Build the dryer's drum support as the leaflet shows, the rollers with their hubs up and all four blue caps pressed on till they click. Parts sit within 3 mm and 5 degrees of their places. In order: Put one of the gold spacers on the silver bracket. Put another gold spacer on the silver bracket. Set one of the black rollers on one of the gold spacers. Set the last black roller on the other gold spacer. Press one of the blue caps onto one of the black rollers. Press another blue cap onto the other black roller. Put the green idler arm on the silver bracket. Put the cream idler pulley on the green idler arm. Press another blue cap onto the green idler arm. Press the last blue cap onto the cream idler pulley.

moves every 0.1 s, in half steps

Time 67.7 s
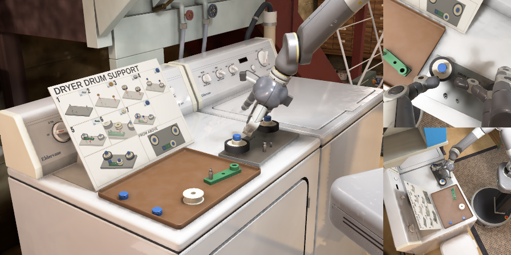C520 R540624578455587517524493597031t500472658i530617663m500526660r470623658e617503504

R465504440498466495500
R466504438498464495500i500505496
R465506440497464497500
R466506442497466497500
R468506443498466495500i500505496
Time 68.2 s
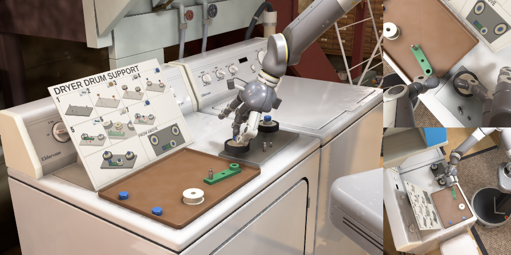C520 R530625559456590500487494599031t500472658i530620661m500526660r470623658e615503504

R467508445498466495500i500505496
R468510447498468495500
R471514451498468495500
R474516454498468495500
R476520459500470496500
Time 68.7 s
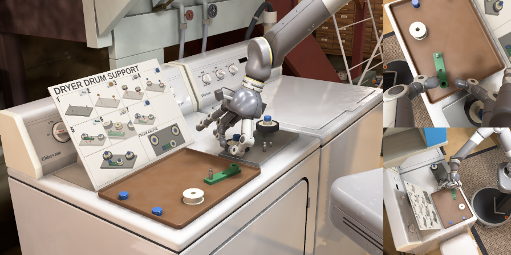C520 R522627545463592486457497590031t500472658i530625657m500526660r470623658e610505507

R479524467500474496500
R485528479499478497500
R493530491501482498500
R500520496501490498500
hold
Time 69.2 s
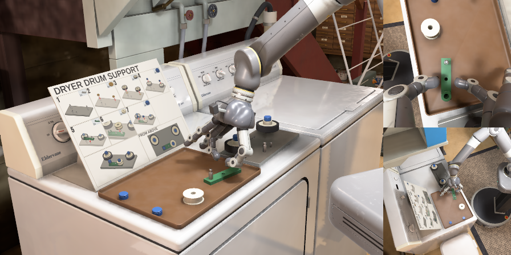C520 R518634539469593479440498580031t500472658i530625657m500526660r470623658e605509512

hold
R500502500
R500506500
R500520500500498500500
R500536500
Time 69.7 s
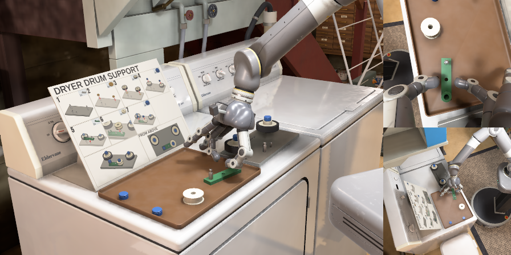C520 R518635539469593479440498580031t500472658i530625657m500526660r470623658e605510512

R500542500
R500536500
R501522498
hold
hold
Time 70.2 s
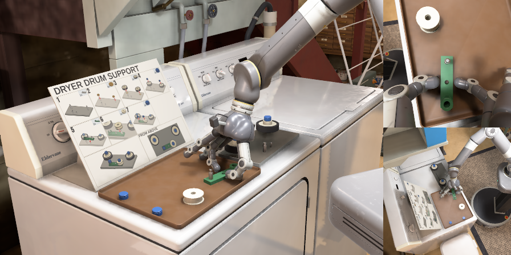C520 R518642539469593479439498580031t500472658i530625657m500526660r470623658e604514516

R500502500
Rt500505499m500496500e508500501
Rm500495500
Rt500505500
Rm500495500
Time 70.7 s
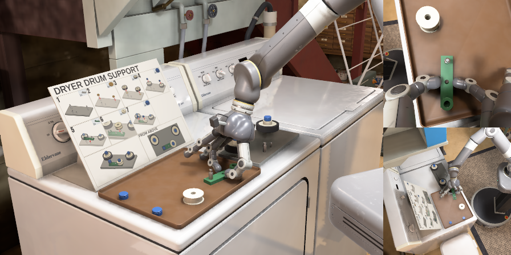C520 R519642539469593479440498580022t500476658i530625657m500521660r470623658e605514516

Rt500503500m500495500
Rt500498500m500499500
Rt500504497i500497503m500492496r500499500
Rt500509494i500493506m500484490r500496503
Rt500514492i500493506m500478486r500493506
Ri500492506m500478487r500492507
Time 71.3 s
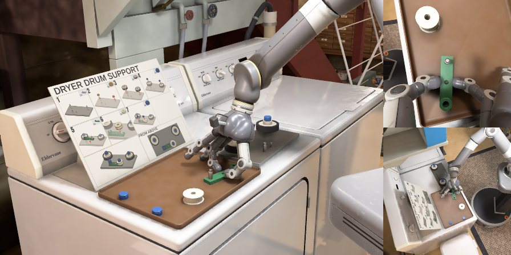C520 R518642539469593480439497580020t500476658i530619662m500520660r470619662e605514516

R501502498t500515492i500492506m500476487r500491507
R501500498i500492506r500491507
R501496498t500516491i500492505r500491507
R501484498498504499500i500492505r500491507
R501472498498510499500i500492505
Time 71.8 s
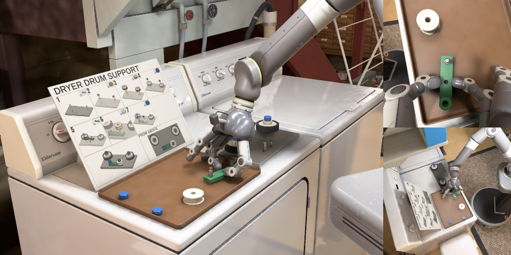C520 R518640539468593480441497581020t500476659i530606671m500519661r470610669e605513515

R500466500498520499500i500492505
R500462500498530499500
R502462501500534500500
R503462499500536500500
R503466499499536502500
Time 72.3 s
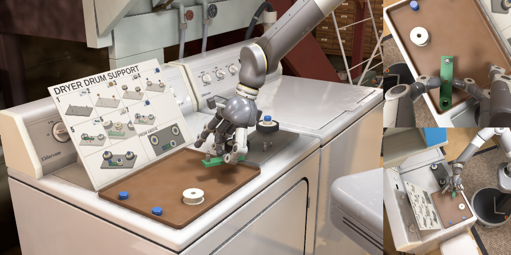C520 R519629539464593490468498595020t500476659i530600675m500519661r470607671e606503505

R502468501499536502500
R507472505500536500500
R509476508500534500500
R512482512500534500500
R515488515500536500500
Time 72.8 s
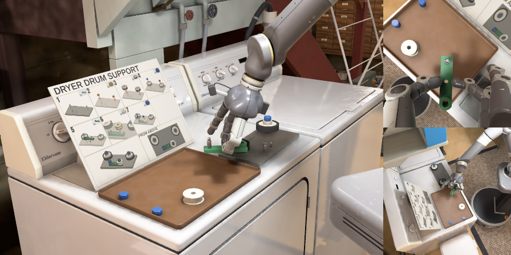C520 R521623542462593503502498600020t500476659i530600675m500519661r470607671e604495493

R520492519500536500500
R521496522500536500500
R525502523501536498500
R524502525501536498500
R524502525500536500500
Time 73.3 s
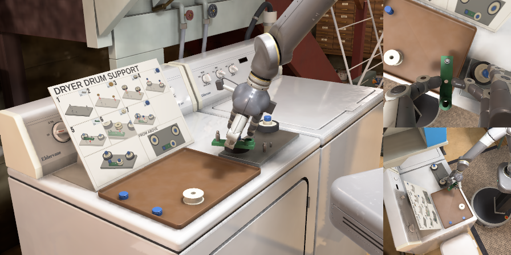C520 R527622548466593515536498593020t500476659i530599675m500519661r470607671e601492486

R524502525500536500500
R525502523501536498500
R524502525503534499500
R524502525502536501500
R524502525500536500500
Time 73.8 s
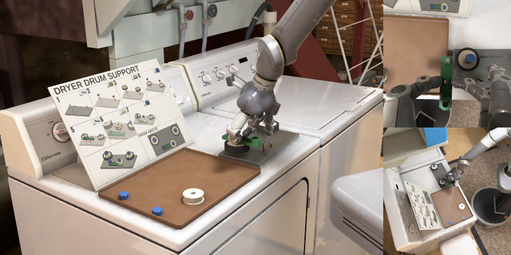C520 R534623556472592526566498575020t500476659i530599675m500519661r470607671e596490482

R524502525501536498500
R523502527501536498500
R523502527501536498500
R525502528501536498500
R526502526500536500500
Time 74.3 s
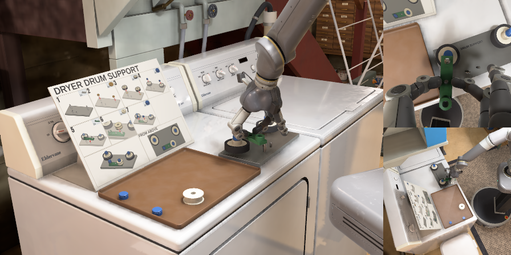C520 R541623563484593534587498548020t500476659i530599675m500519661r470607671e589491479

R526502526500536500500
R525502528501536498500
R523502527501536498500
R521504526501536498500
R523502527503536499500
